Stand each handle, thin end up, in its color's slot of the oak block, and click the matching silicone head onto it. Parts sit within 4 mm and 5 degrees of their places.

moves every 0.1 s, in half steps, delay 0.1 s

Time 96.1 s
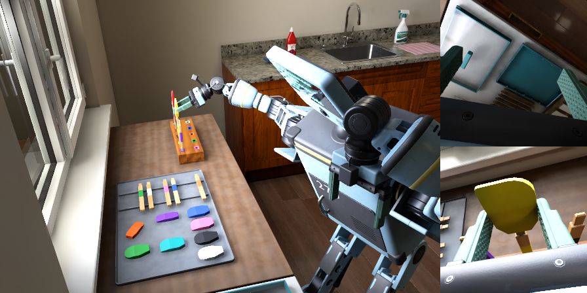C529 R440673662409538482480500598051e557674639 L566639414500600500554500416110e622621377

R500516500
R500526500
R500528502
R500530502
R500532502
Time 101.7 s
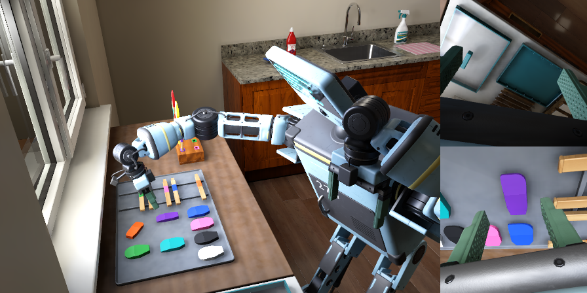C529 R430711531534594501471509595060e479654572 L566639414500600500554500416110e622621377

R518538500513508495500
R511528504
R505510503
hold
hold
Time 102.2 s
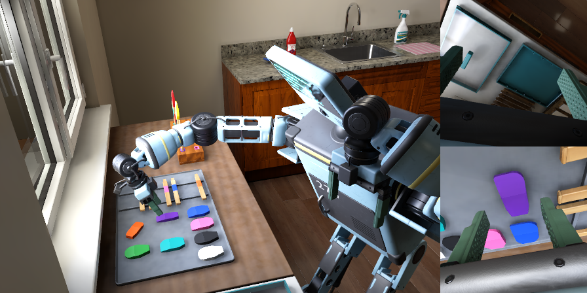C529 R434717531538592508477501597060e478657565 L566639414500600500554500416110e622621377

hold
hold
R500500500500500500486
hold
hold
hold
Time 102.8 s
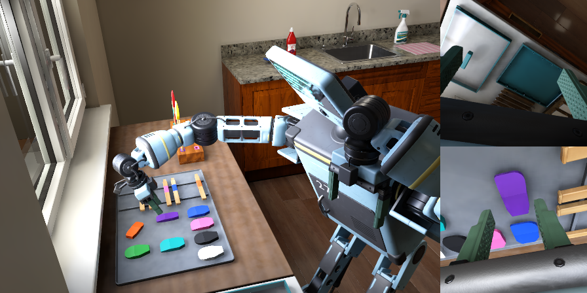C529 R434717531538592508477501597046e478657566 L566639414500600500554500416110e622621377

R504504501
R511512504
R517520506500498500500
R517522506
R516526503
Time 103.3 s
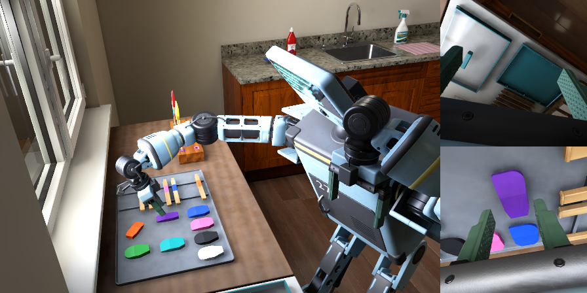C529 R436720531538592509476501597046e478657568 L566639414500600500554500416110e622621377

R514530503e503502513
R514530503
R510524502
R507520504
R505514503
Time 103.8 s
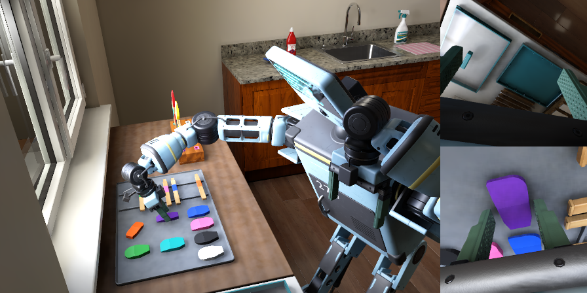C529 R440727532538592509476501597046e479658572 L566639414500600500554500416110e622621377

R504508501
hold
hold
hold
R500500500500500500460
R500500500500500500460
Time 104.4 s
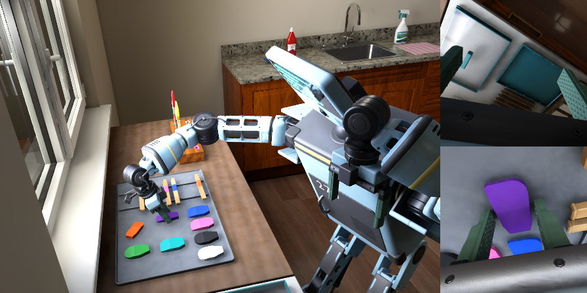C529 R440729532538592509476501597046e479659573 L566639414500600500554500416110e622621377

R500500500500500500461
hold
R500484500
R500456500
R499444524486504499500
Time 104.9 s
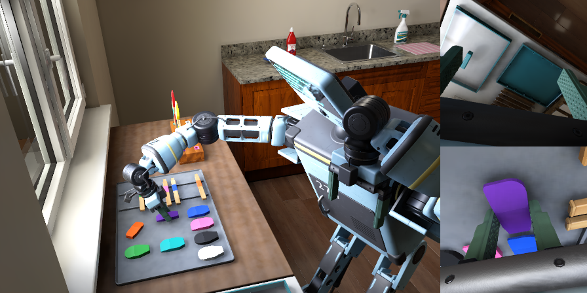C529 R440726532538592509476501597035e479659573 L566639414500600500554500416110e622621377

R499452563465510501500
R498462596448516505500
R497466604439516510500
R496464595440514514500
R493458591441514520500
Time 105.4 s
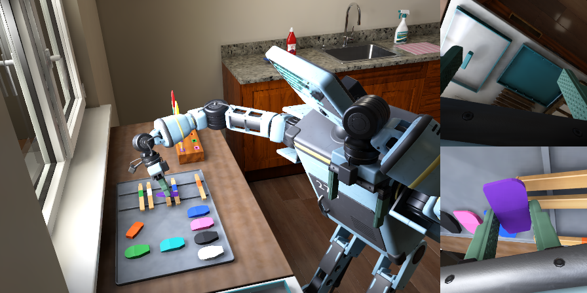C529 R439714553532589468485538591035e489657599 L566639414500600500554500416110e622621377

R494452587443514527500
R494444589448514534500
R496436589456514542500
R496430587467516550500
R500428588478518555500e600520560
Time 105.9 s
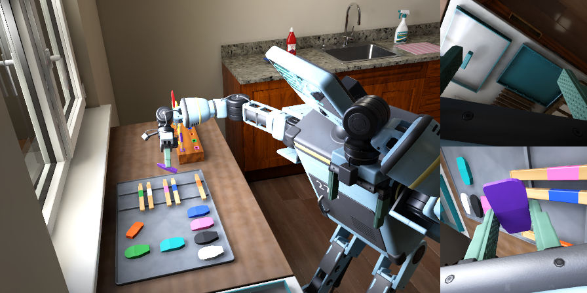C529 R438699577501569428476570567035e511661624 L566639414500600500554500416110e622621377

R503428591492520558500e600530550 Le498504500
R505430595506522559500e596530539
R508434598515526554500e592526530
R511440602522528552500e589522523
R514442607527530548500e585520516
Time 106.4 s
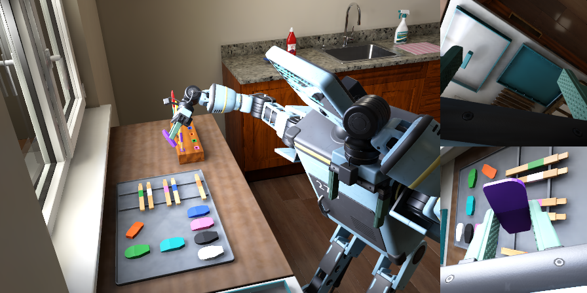C529 R439680603451557433457551575035e538668637 L566639414500600500554500416110e622621377

R517444614531532545500e578516510
R518448618534534542500e573518505
R520452621535534538500
R519458614532532533500
R509480586524526523500
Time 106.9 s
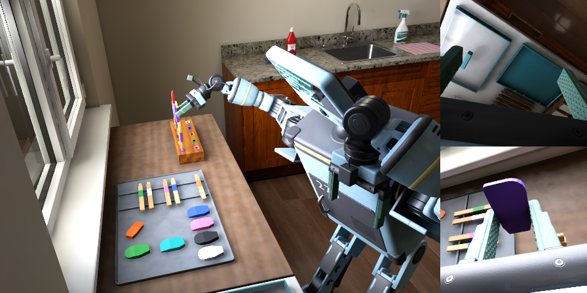C529 R444666635416544470471510595035e559672640 L566639414500600500554500416110e622621377

R491516541512514511500
R484530509504504503500
R490518500e498512498
hold
R500500498
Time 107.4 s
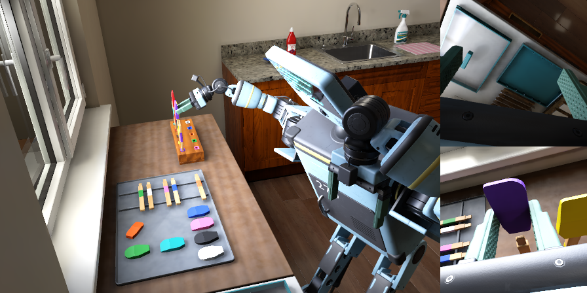C529 R442668643410539482480500598035e563674639 L566639414500600500554500416110e622621377

R500502500500500500500
R502502500
R508506500
R509510498
R504514499
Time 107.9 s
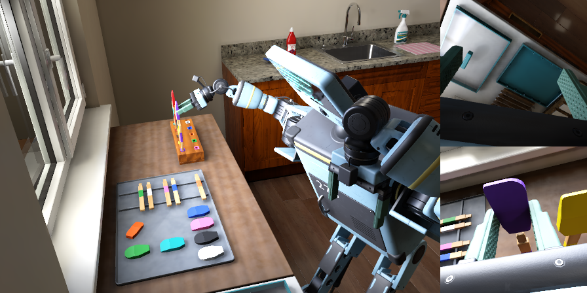C529 R444669643410539482480500598035e564675639 L566639414500600500554500416110e622621377

R500520500
R500524500
R500518500
R502510500
hold
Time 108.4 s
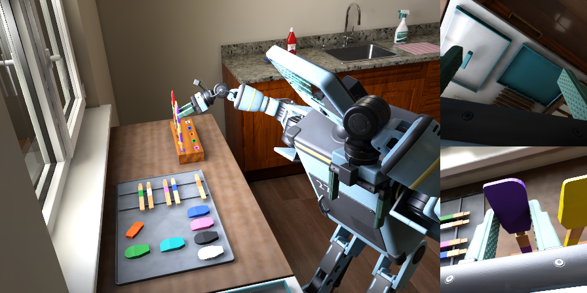C529 R444673643409538482480499598035e565677639 L566639414500600500554500416110e622621377

hold
hold
R500518502
R500526502
R500526502
R500530500
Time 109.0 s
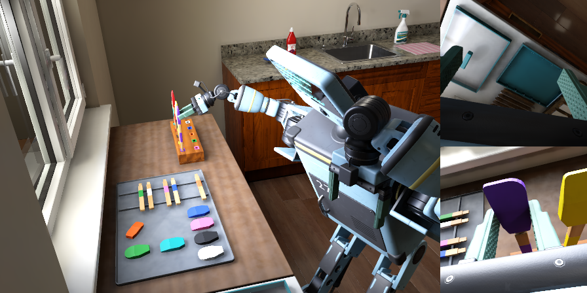C529 R444675643409538482480499598035e566678638 L566639414500600500554500416110e622621377

R500532502
R498530502e498512498
R498524502e494508499
R498522502499498494500e498502500
R495516503
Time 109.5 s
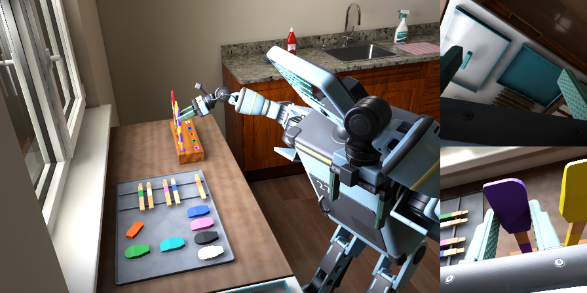C529 R444676643409536482480499598035e566680638 L566639413500600500554500416110e622621377

R496506501
R498498502
R498490502
R500490500
hold
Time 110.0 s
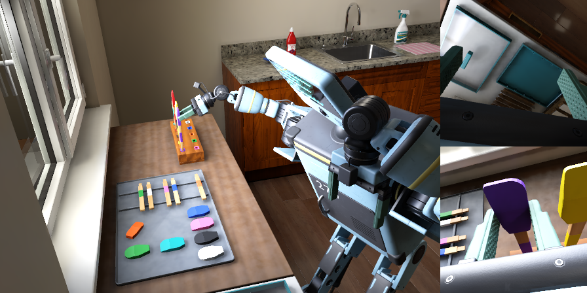C529 R444676643410539481479500598035e565678638 L566639414501600500554500416110e622621377

hold
hold
R500508500
R500516500
hold
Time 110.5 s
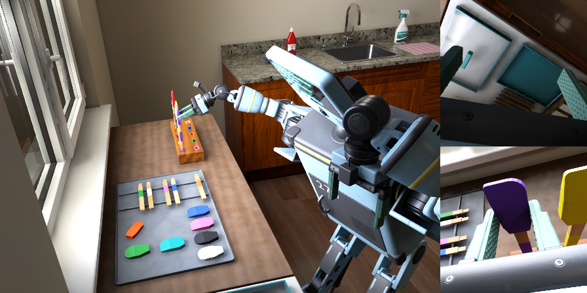C529 R444676643410539481479500598035e566678638 L566639414500600500554500416110e622621377

hold
hold
R498508500500500498527
hold
hold
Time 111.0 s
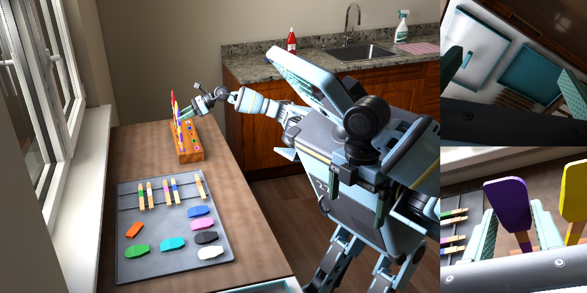C529 R444677643410539481479500598046e566678638 L566639414500600500554500416110e622621377

hold
R506496501
R527486506
R548482504e540508494
R546502465e545514491
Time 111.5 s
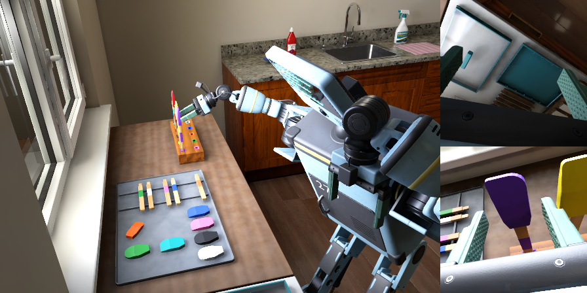C529 R448676644410539481479500598062e568678638 L566639414500600500554500416110e622621377

R529526422
R508542393498498498500
R494548384498496498500e506494499
R484546382498492498500e489496504
R480542381499490496500e468502506
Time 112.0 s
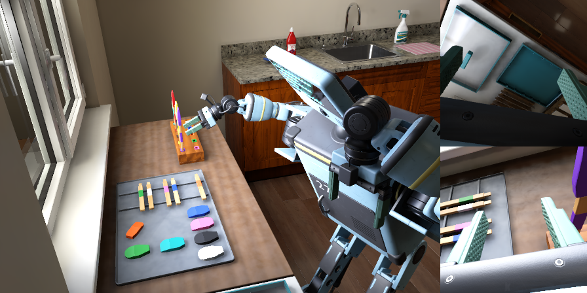C529 R452684620411540479478501597062e577679637 L566639414500600500554500416110e622621377

R474538380498490491500e445504507
R469532377498488491500e429502508
R464530378498484489500e413492506
R462526380497482485500e401484504
R458520381497480483500e388472497
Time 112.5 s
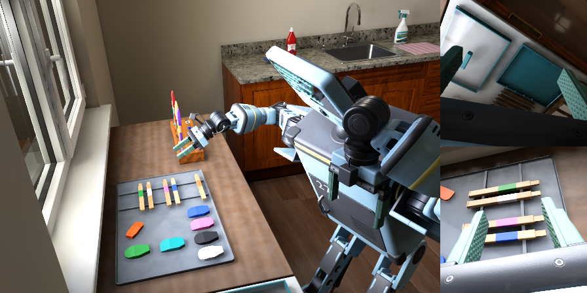C529 R444693587417546468466504594062e561679638 L566639414500600500554500416110e622621377

R456518380498478479500e376464486
R456516380498478473500e370458475
R458514381499478467500
R460510381502476464500
R464512380505476458500
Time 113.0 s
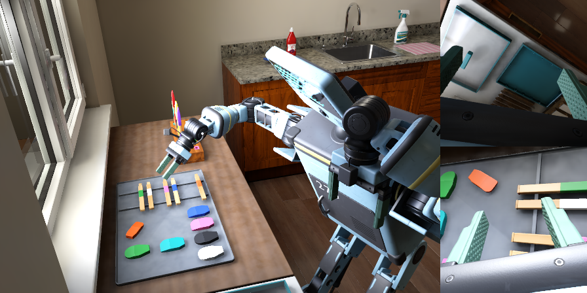C529 R433698554440564452450516585062e527669633 L566639414500600500554500416110e622621377

R472514382510480451500
R478514381516484444500e370438381
R491516386523490441500e382440359
R504518395528494445500e403452349
R514522403536498446500e420466338
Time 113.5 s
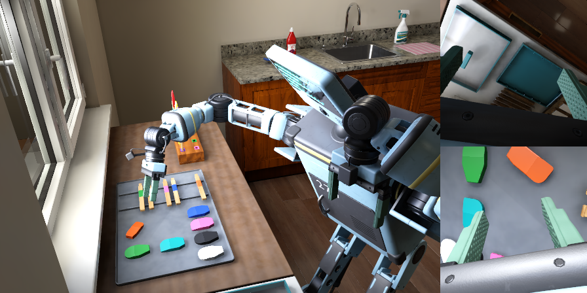C529 R427702522486589458450530581062e493652604 L566639414500600500554500416110e622621377

R522524413541502451500e440480330
R529522420544506456500e460494330
R533522429545506462500e478508332
R535524442541504470500
R533520452538504475500
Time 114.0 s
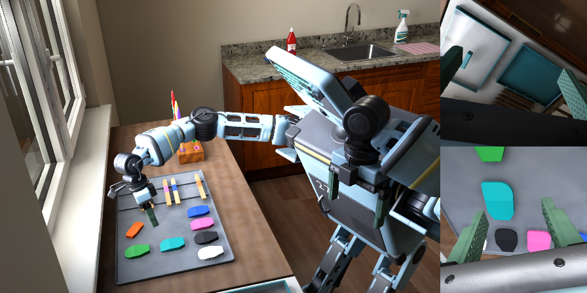C529 R435708500525597494463515592062e478648559 L566639414500600500554500416110e622621377

R531522461533504480500
R527532477521502488500
R523540497
R513530505502500498500
R504510503
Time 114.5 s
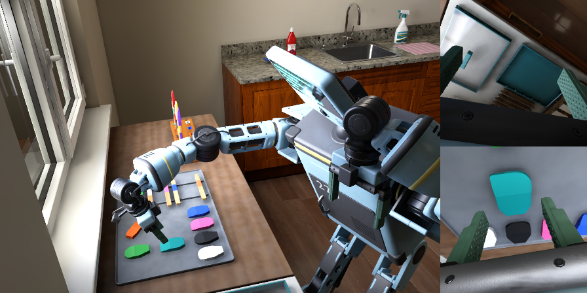C529 R442717494537592513466501594062e480656536 L566639414500600500554500416110e622621377

hold
hold
R508508502500508502500
R515516505500516502500
R517518506500514500500
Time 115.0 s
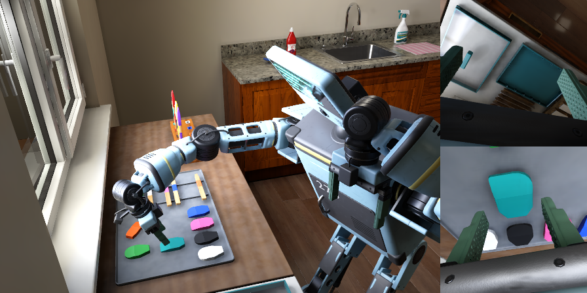C529 R444719494537592511470500595062e480656538 L566639414500600500554500416110e622621377

R516520503500510500500
R516526503500506500500
R514530503
R511528504
R510524502
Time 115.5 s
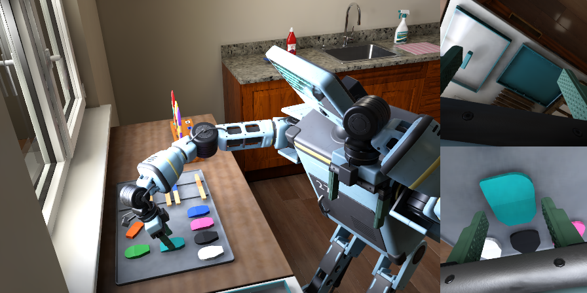C529 R448725495538592509476501597062e479657545 L566639414500600500554500416110e622621377

R506516501
R504510501
R502504500
hold
hold
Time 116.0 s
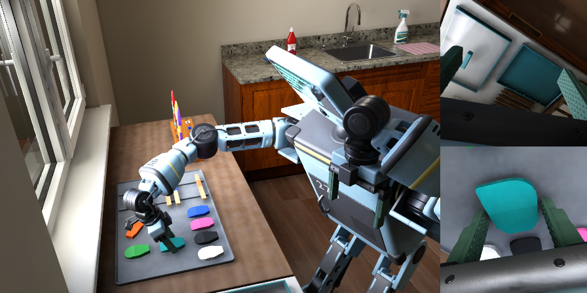C529 R449728495538592509476501597062e478659546 L566639414500600500554500416110e622621377

R500500500500500500460
R500500500500500500460
R500500500500500500460
R500500500500500500490
R500484500500500500490
R500456500500500500490
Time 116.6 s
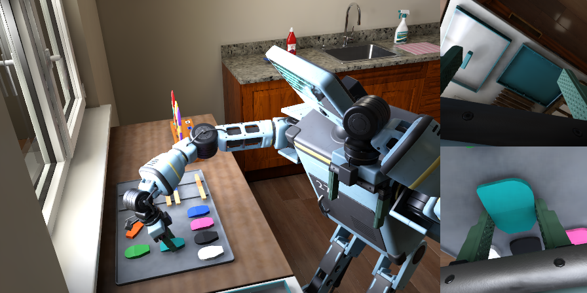C529 R449728495538592509476500597047e478659546 L566639414500600500554500416110e622621377

R484440517489504506490
R462444547468512514500e499460604
R444450572452518523500
R440454583447518528500
R443450586446516532500
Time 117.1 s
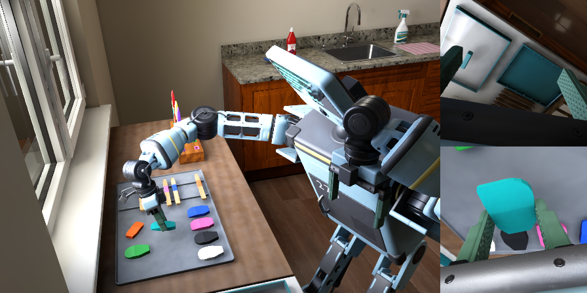C529 R440714506526595482483522596047e479651566 L566639414500600500554500416110e622621377

R449446587446516534500
R454442591450514534500
R459440598454514535500
R463438598458512534500
R468438602464510535500
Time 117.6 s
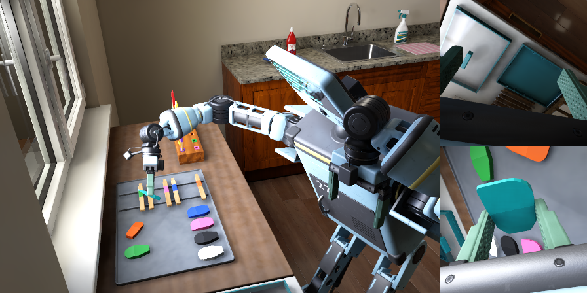C529 R427698532492579439482559578047e493655605 L566639414500600500554500416110e622621377

R475440601470510535500
R478440604475510533500
R482440607480510535500
R485440609487508534500
R487440610491508533500e549518529
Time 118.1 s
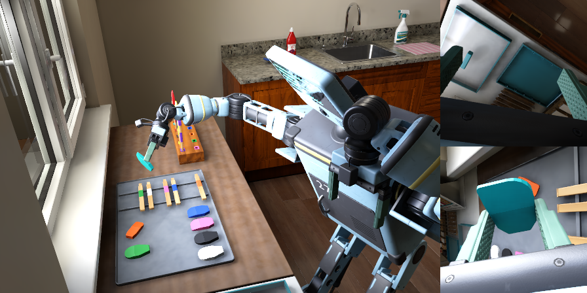C529 R420682560463554424467568565047e512660625 L566639414500600500554500416110e622621377

R489442610495508532500e541520521
R489444612502510531500e533516517
R491444612506510528500e526512512
R492446615511510527500e519510508
R492446615515512528500
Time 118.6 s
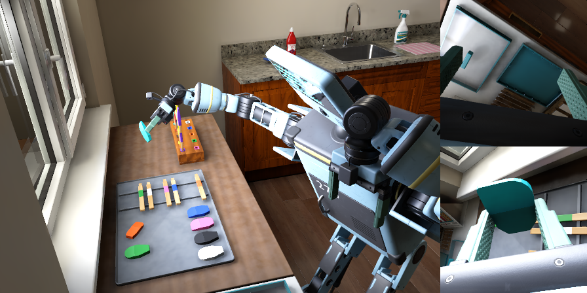C529 R418666591444541428454557568047e522665631 L566639414500600500554500416110e622621377

R494446615519512526500
R494446615523514525500
R492448615526514524500
R492448617528516522500
R492450615530518521500
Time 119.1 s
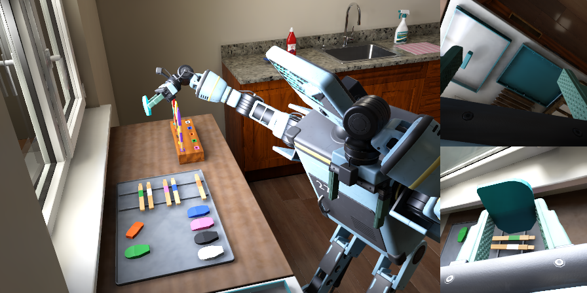C529 R416651624426538444452530583047e523663631 L566639414500600500554500416110e622621377

R493450613533518519500
R494456595530516514500
R493468570525512509500
R495480544515508505500
R496492518507504504500
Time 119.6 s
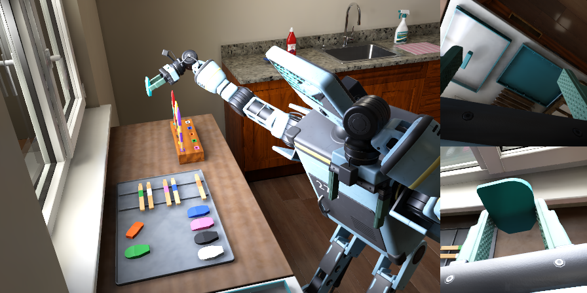C529 R415641649415538464462502592047e516657627 L566639414500600500554500416110e622621377

hold
R498498498500502500500
hold
R500500500500500500500
R500500500 B500498499
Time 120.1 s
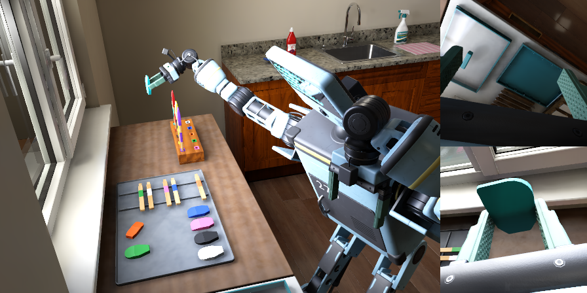C529 R414640650414538466464500593047e515656627 L566639414500600500554500416110e622621377

B499494496
B498488492
B497481489
B496476485
B495471482
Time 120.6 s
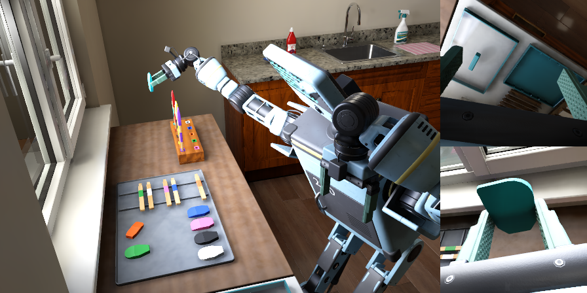C529 R416640660413538469466499594047e516656633 L561639420500600500551500414110e617621381

B495468480
B494466479
B494465478
B494466479
B495468480
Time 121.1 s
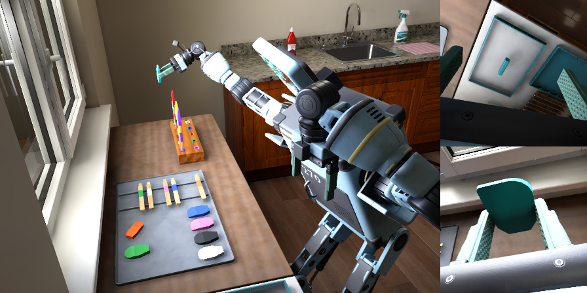C529 R421640692411538475473500596047e519656656 L547639441500600500545500410110e601621398

B495472482
B496476484
B497481487
B498486491
B499493496
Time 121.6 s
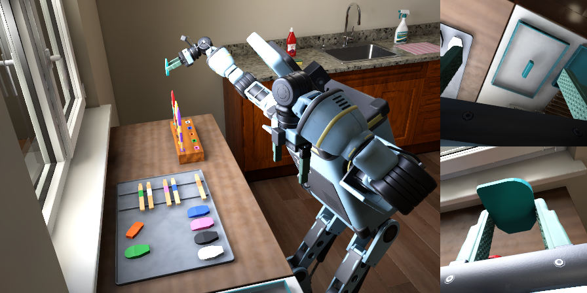C529 R427640716410538481479500598047e523656675 L538639458500600500539499408110e587621412

hold
hold
hold
hold
hold
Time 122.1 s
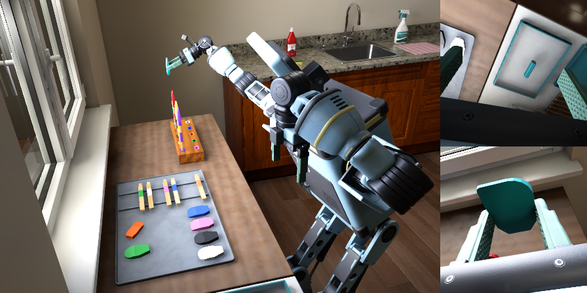C529 R427640717409538481479499598047e523656677 L537639459500600500539500408110e586621414

hold
hold
hold
hold
hold
R500520502502494500500
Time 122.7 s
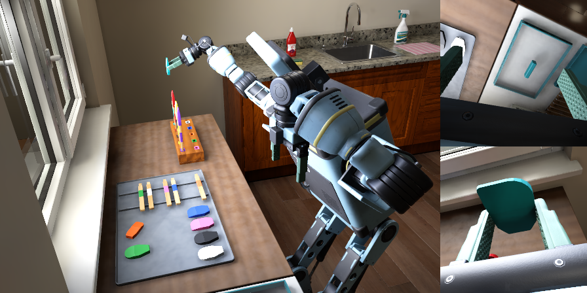C529 R427640717409538481479500598047e523656677 L537639459500600500539500408110e586621414

R500542502504490501500
R504568503502492500500
R508584502
R514586503498504500500
R512576501496510499500
